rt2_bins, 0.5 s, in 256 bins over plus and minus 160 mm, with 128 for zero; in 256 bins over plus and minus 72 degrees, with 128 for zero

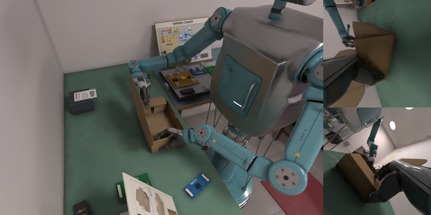R 444 -266 72, 19 58 -79, -9 81 58, 50, tips 15 13 125, 21 76 125, 4 80 125. L 463 5 34, 77 3 -63, -1 100 4, 4, tips 22 -43 124, 20 -62 123, 4 -63 123. Base. Camera 662 467 728, -29 -68 -67, -92 39 1

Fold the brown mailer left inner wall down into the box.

0 128 128 129 128 128 128 123 128 128 128 128 130 128 128 128 128 129 127 131 128 123 128 254 127 128 127 128 127 129 128 128 128 128 128 128
